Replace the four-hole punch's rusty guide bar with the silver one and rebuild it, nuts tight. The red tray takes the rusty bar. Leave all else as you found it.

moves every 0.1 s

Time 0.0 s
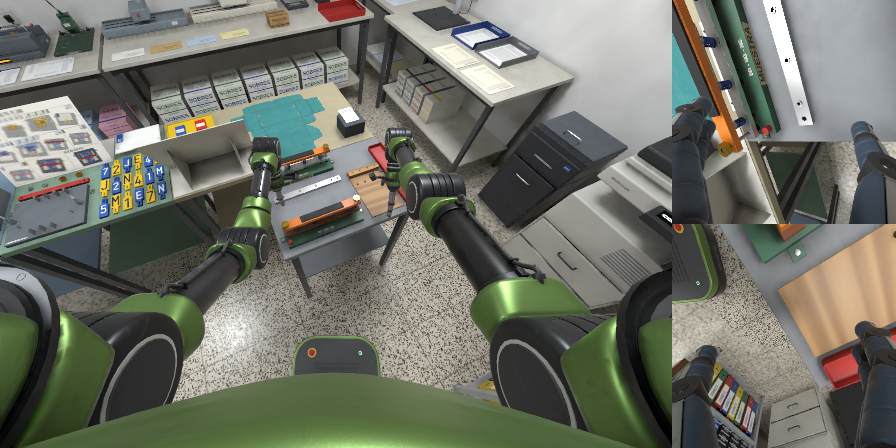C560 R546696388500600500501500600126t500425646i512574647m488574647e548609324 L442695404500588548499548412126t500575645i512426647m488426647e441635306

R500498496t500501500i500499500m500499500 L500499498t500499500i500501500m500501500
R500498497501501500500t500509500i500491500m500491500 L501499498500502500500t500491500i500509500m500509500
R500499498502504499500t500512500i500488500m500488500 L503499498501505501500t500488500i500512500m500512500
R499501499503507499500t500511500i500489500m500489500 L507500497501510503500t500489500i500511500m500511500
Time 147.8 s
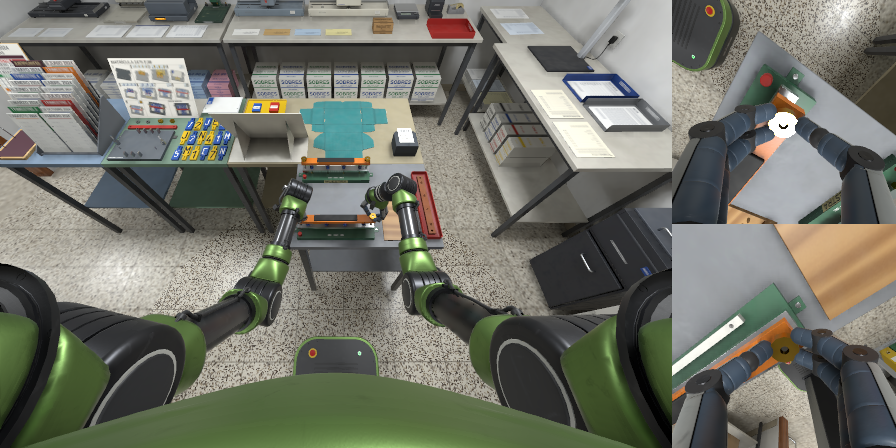C560 R534712378501600499581499442017t500481645i512515646m488516647e550649283 L458712378500600498460502592017t500519644i512485646m488485646e448651279

R501499499502543501500 L500499499503545500500
hold
L500499499502509500500
hold
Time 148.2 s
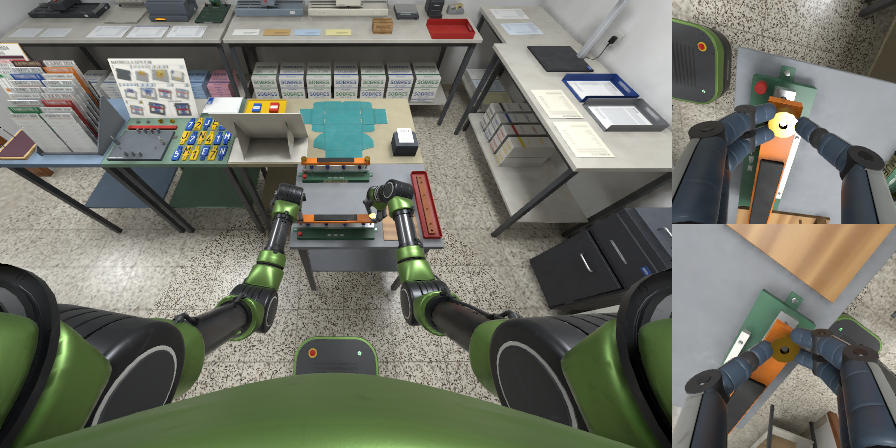C560 R533712379500600500562500422017t500481645i512515646m488516647e549652278 L457712379500600500488500599017t500518644i512484646m488485646e446653275

hold
R500499498501499500500t500515494i500491497m500489496 L500499499500499500500t500487495i500510496m500509497
R500499498501496500500t500507498i500496499m500495499 L500499499500496500500t500494499i500505499m500504499
R500499498501491500500t500499500i500501500m500501500 L500499499500492500500t500501500i500499500m500499500
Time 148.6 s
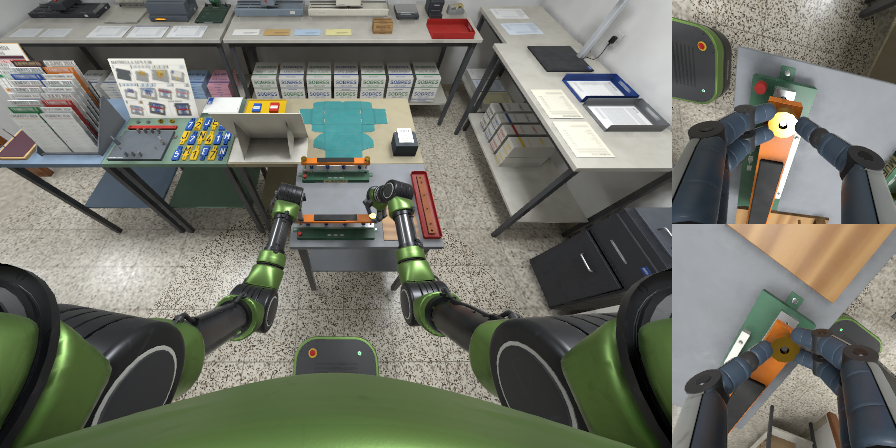C560 R533712379500600501563501423018t500481645i512515646m488516647e549652278 L457712379500600500486500599018t500519645i512484646m488484646e446653276

R500499498500484500500t500498500i500502500m500502500 L500499498500484500500t500502500i500498500m500498500
R500499498500466499500t500497500i500503500m500503500 L500499498500467500500t500503500i500497500m500497500
R500499499500448499500t500497500i500504500m500504500 L500499498500449500500t500503500i500496500m500497500
R500499499500435500500t500494500i500508500m500508500 L500499499500436500500t500505500i500493500m500494500
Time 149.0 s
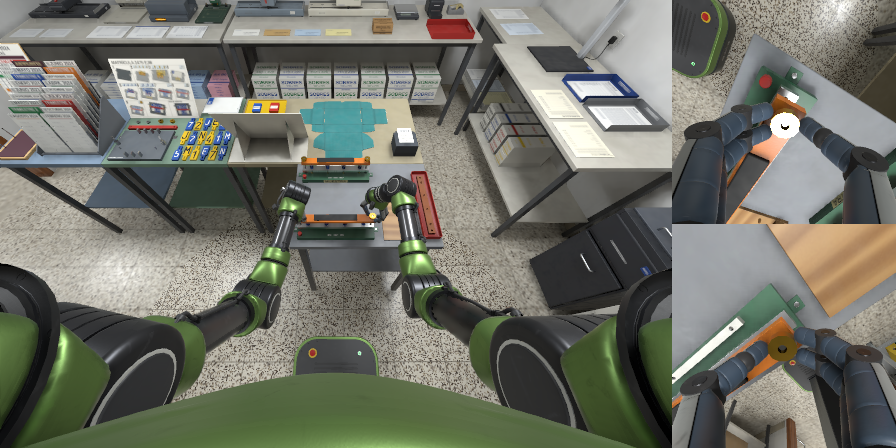C560 R534713379501600501588499453025t500476646i512519646m488519647e550650282 L457712379501600499450501587025t500523645i512481646m488481646e447652278

R500499500500429501500t500494500 L499499500500430501500t500506500m500494500
R500498500500427501500 L499499500501428501500t500505500
R500498499500426501500t500500499m500502500 L499498500500428502500t500501500
R499498499500426500500t500502500 L499498499500428501500
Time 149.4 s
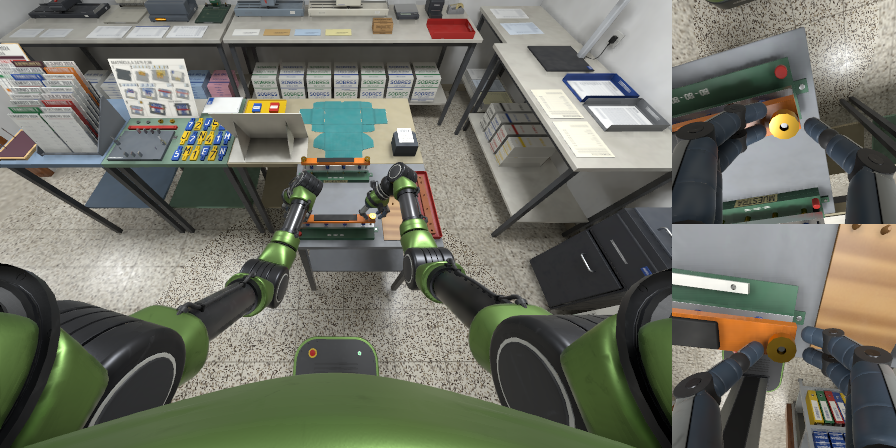C560 R534713378501600502595499532035t500472645i512525646m488525647e550642296 L457713379501600500403501525035t500528645i512476646m488476646e452646288

R498498498499426500500 L500498499499428501500
R498497498499426499500 L500498498499427501500m500499500
R499497497499426499500 L499497498499427501500
R499497497499427499500 L499497497499427500500
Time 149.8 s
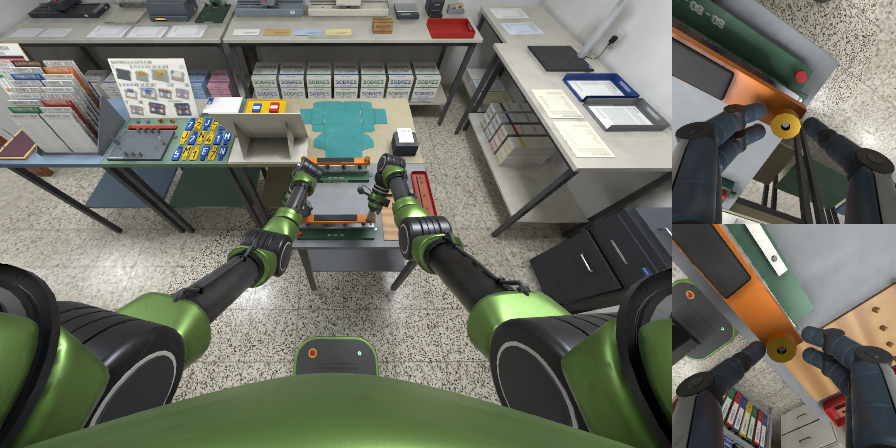C560 R534713379500600502541498591034t500474646i512525646m488525647e547629310 L457713379500600501415501447034t500527645i512475646m488475646e454635303

R500497497499427499500 L499497497499428500500
R500497496499426499500 L499497497499428500500
R500497496500426498500 L499497497499428499500
R500498496500426498500 L499497496499427499500
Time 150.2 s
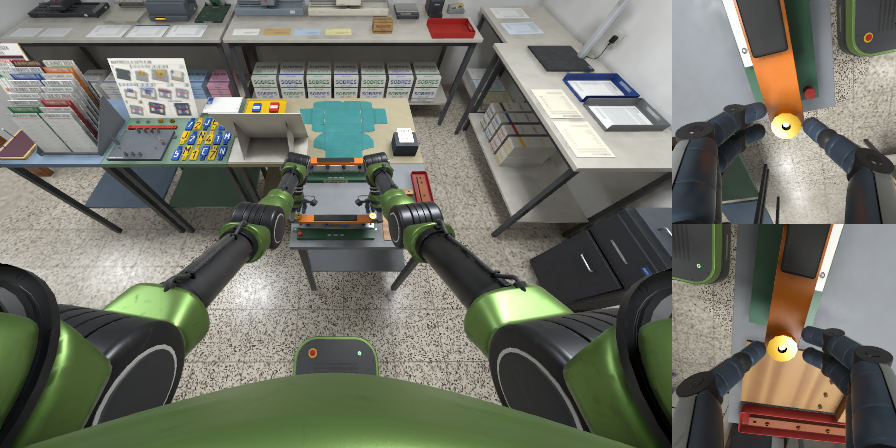C560 R534713378498600501461498592034t500474646i512525646m488525647e540623314 L457713378499600501479501402034t500527645i512475646m488475646e451624315

R501498497500426498500 L500497496499427499500
R501498497501426498500 L500497497499427499500
R501498498501426498500 L501498497500428498500
R501499498501426498500 L501499498501428498500
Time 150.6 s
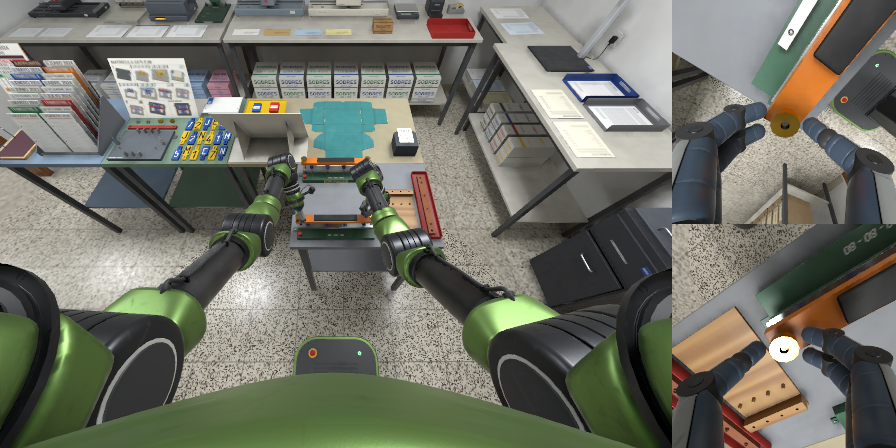C560 R534713378498600500406498534034t500474646i512525646m488525647e537635303 L457712378498600500557501418034t500527645i512475646m488475646e445629312

R501499499501425498500 L501499498501428498500
R501499499502425498500 L501498498501427498500
R501498499502426498500 L502498498501427498500
R501498499502426499500 L502498499501427499500
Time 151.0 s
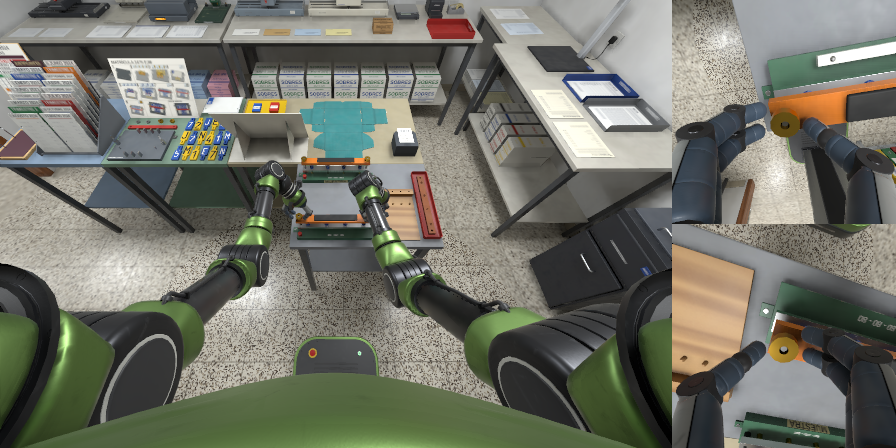C560 R534713378499600499407499463034t500474646i512525646m488525647e539646288 L457712378499600499597501474034t500527645i512475646m488475646e441641298

R501498499502426499500 L502499499501427499500
R501499500502427500500 L501499500501428499500
R501499501503431500500 L501499500502429499500
R501498502503449500500 L501498500502431500500
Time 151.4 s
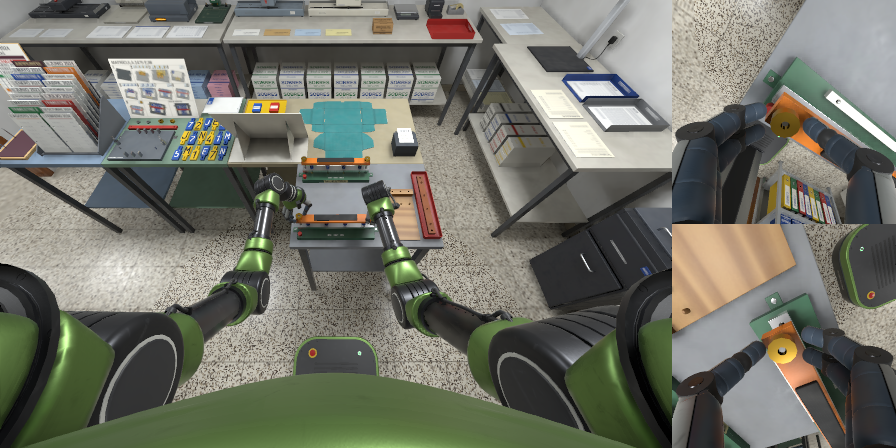C560 R534713378501600498472499404034t500474646i512525646m488525647e543652278 L457713379500600498580502560034t500527645i512475646m488475646e441650284

L501498500502432500500
R500498501502488501500 L501498501503449500500
L501498501503469500500
hold
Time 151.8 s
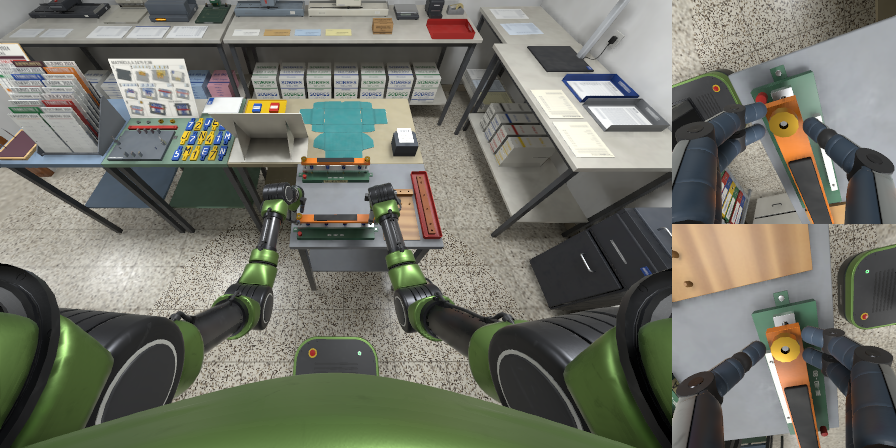C560 R534712379500600501489501401034t500474646i512525646m488525647e545653276 L457712379500600500538500592034t500527645i512475646m488475646e443653277

hold
hold
hold
Rt500505500i500496500m500494500 Lt500496500i500504500m500504500
hold
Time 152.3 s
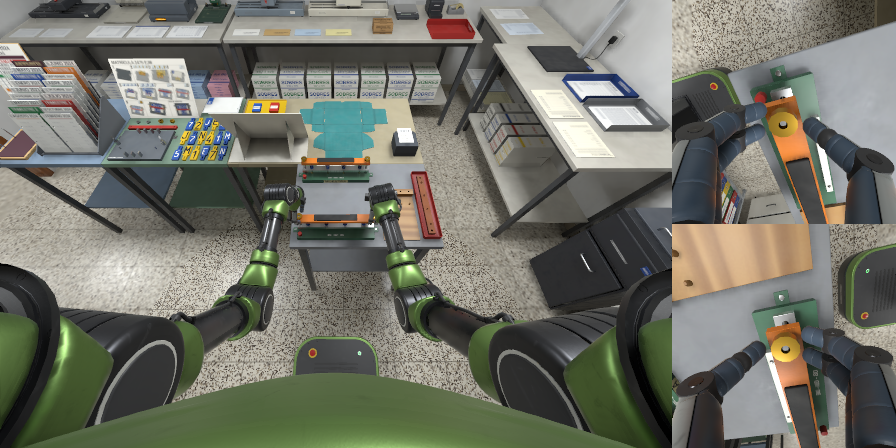C560 R534712379500600501488501401033t500475646i512524646m488524647e545653275 L457712379500600500536500593033t500526645i512476646m488475646e443653276

Rt500506500i500496500 Li500504500m500504500
Rt500506500i500496501m500494500 Lt500496500i500504500m500504500
Rt500505500i500496501m500494500 Li500504500m500504500
Rt500501500i500495500m500494500 Lt500496500i500504500m500504500
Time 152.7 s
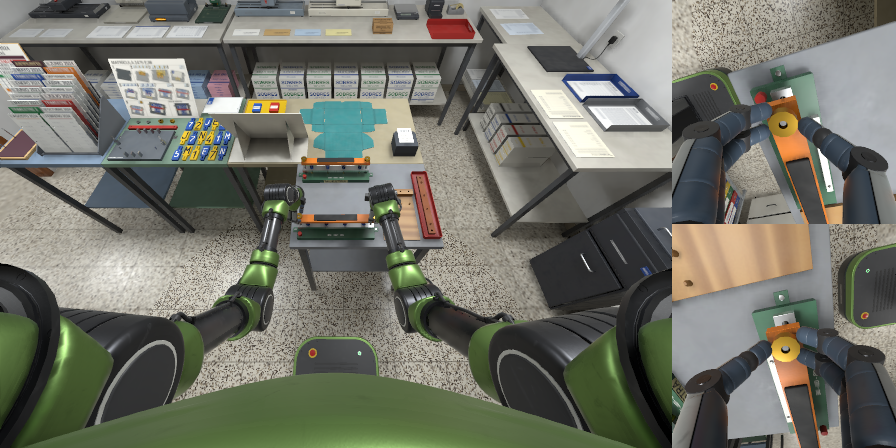C560 R534712379500600501488501401021t500481646i512520647m488518647e545653275 L457712379500600500536500593024t500521645i512481646m488480646e443653276

Ri500494499m500499499 Lt500496500i500505500m500504500
Rt500502499i500498499m500497499 Lt500501500i500499500m500504500
Rt500508497i500496498m500494497 Li500499500m500504500
Rt500514495i500493497m500489496 Lt500498500i500502500m500501500
Rt500514495i500491497 Lt500491498i500508498m500505498
Lt500489497i500509497m500506497
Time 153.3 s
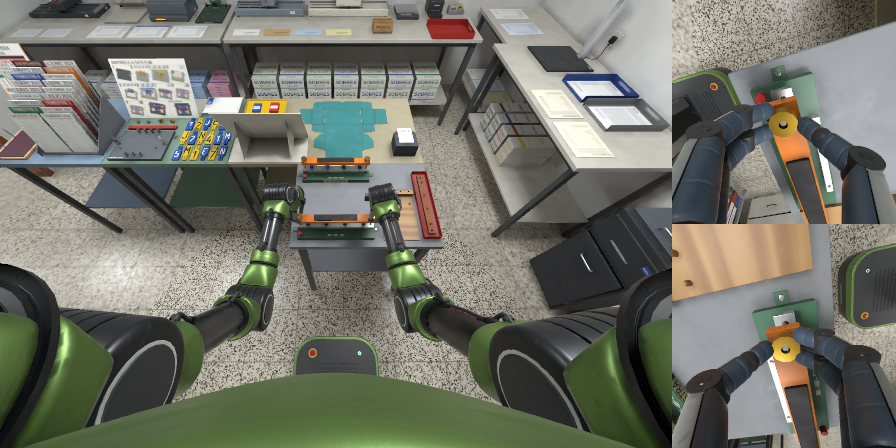C560 R534712379500600501488501401018t500482645i512517646m488517647e545653275 L457712379500600500536500593020t500520645i512482647m488483647e443653276

R500499498500508500500m500489497 L500500499500508500500t500492498i500507498m500506498
R500499498500527500500 L500500498500528500500t500492497i500508497m500507498
R500500498500546500500 L500499498500549500500t500490496i500509497m500508497
R500500498500561500500t500514495m500489496 L500499498500564500500i500510497
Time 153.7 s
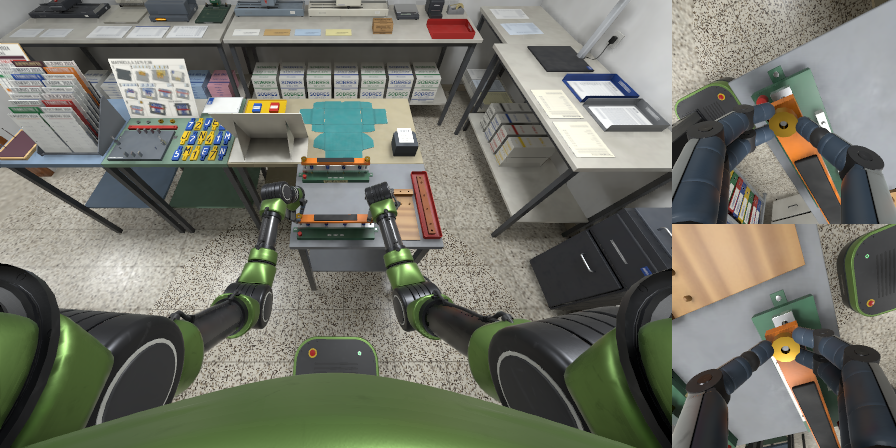C560 R533712379500600500467500406017t500482645i512516646m488516647e544652277 L457712379499600500557501582018t500519645i512483646m488485646e442652278

R500500498500567500500t500515494i500490497m500487495 L500499499500571499500t500488495
R500499498500570500500t500517493i500489496m500486495 L500499499500574499500t500486495i500511496m500508497
R501499498500571499500 L501499499500575498500t500485494i500512495m500509496
R500499498500571499500 L500499499500575498500
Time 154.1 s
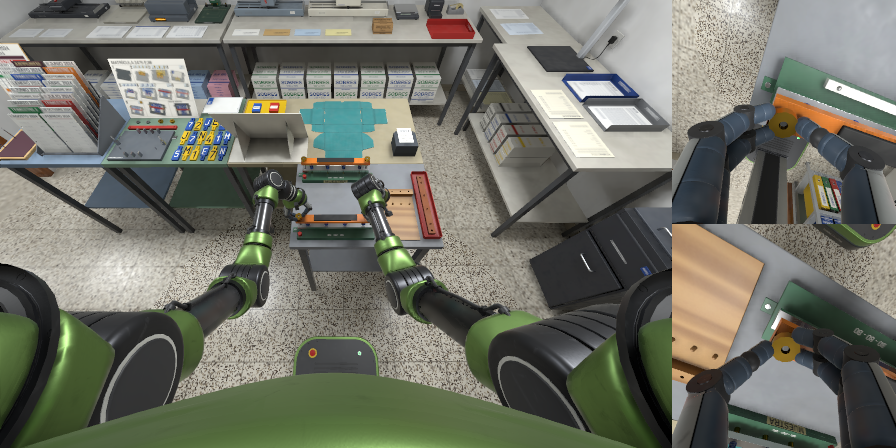C560 R534713379498600500411499454017t500482645i512516646m488516647e539647286 L457713379499600500599501516017t500519644i512484646m488485646e440647289

R500499498500571499500 L500499499499574498500i500512496
R500499499499571499500 L500498499499574499500m500510497
R500499499499571500500 L500498498499574500500
R500499499499570500500 L500498498499574500500
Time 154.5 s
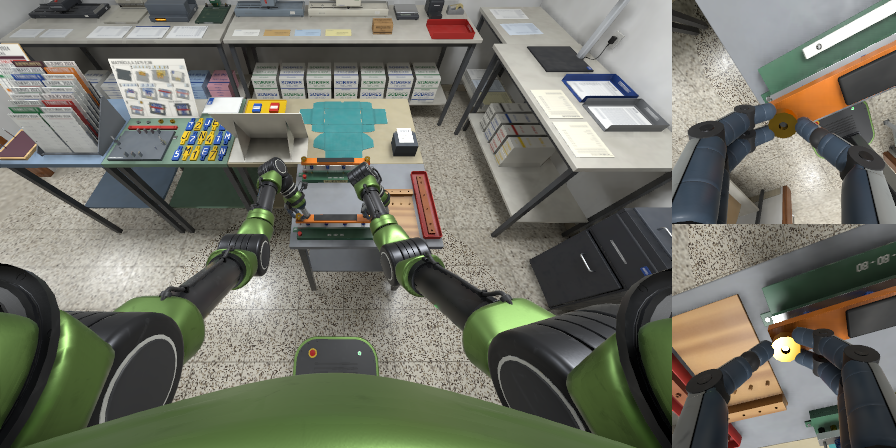C560 R534713379499600501405499531017t500482645i512516646m488516647e537637301 L457713379500600501579501438017t500519644i512484646m488485646e442636305

R500499499499570500500 L500498498499574500500
R500499499499570501500 L500498498499574501500
R500499499499571501500 L500498498499574501500
R501499499499571501500 L500498498499575501500
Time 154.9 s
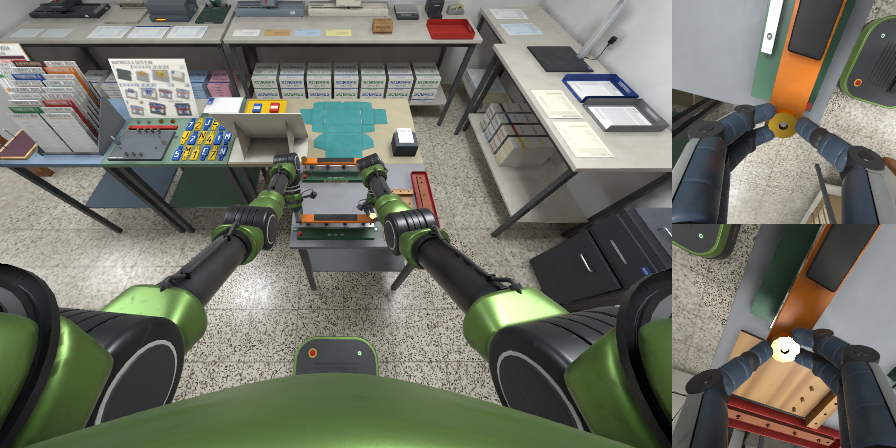C560 R534713379500600502454498589017t500482645i512516646m488516647e539625314 L457713379501600501508501400017t500519644i512484646m488485646e448624316

R501499499499571501500 L500499498499575501500
R501499499500571501500 L500499498499575502500
R501499499500571502500 L500499498500575502500
R501499499500571502500 L500499498501574502500
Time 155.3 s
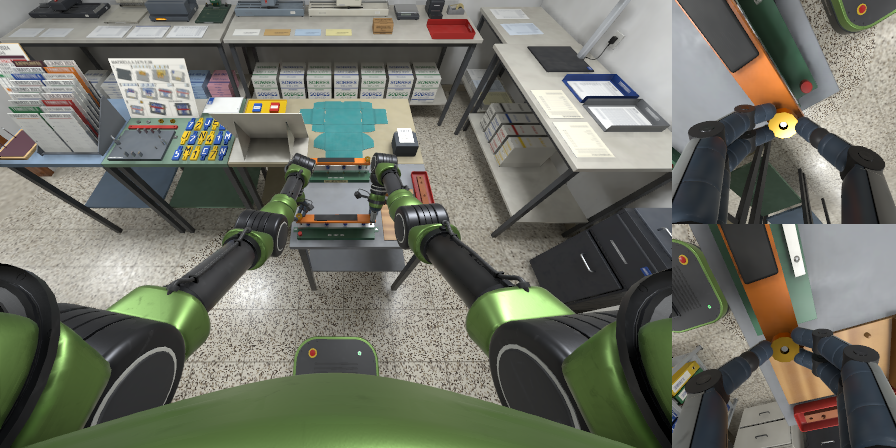C560 R534713379501600501530498595017t500482645i512515646m488515647e545625314 L458713379501600500432501427017t500519644i512484646m488485646e453629311

R501499499500571502500 L500499499501574502500
R501499499500571502500 L500499499501574502500
R501499499501571502500 L500499499501575502500
R501499499501571502500 L500499499501575501500
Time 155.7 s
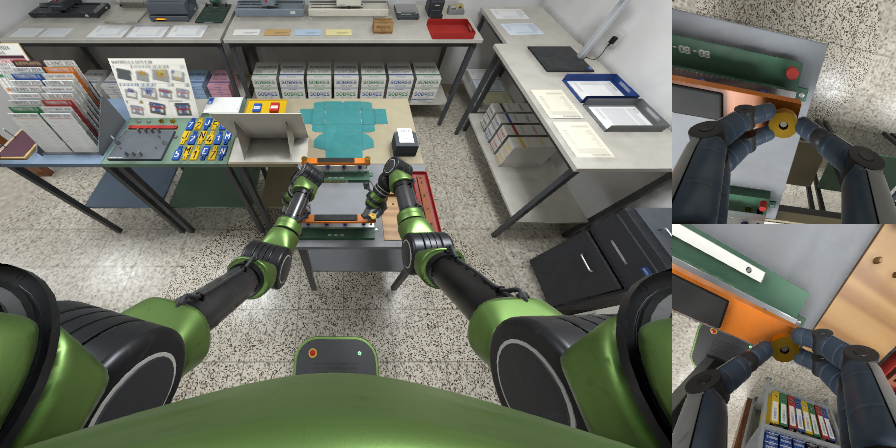C560 R533713379501600501589499546017t500482645i512515646m488515647e550638301 L458713379501600499400501500017t500519644i512484646m488485646e454641296

R501499499501571502500 L500499499501575501500
R501499499501571502500 L500499499502575501500
R501499499501571502500 L500499499502574501500
R501499499501570501500 L500499499503573500500
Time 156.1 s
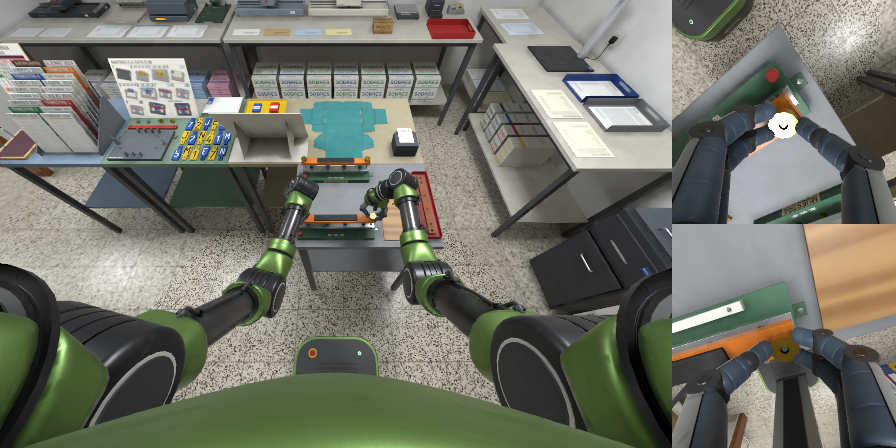C560 R533713378501600500595499470017t500482645i512515646m488515647e550648287 L458713379501600498433502574017t500519644i512484646m488485646e450650282

R501499499502564501500 L500499499503567500500
R501499499502545501500 L500498499503547500500
L500498499503526500500
hold
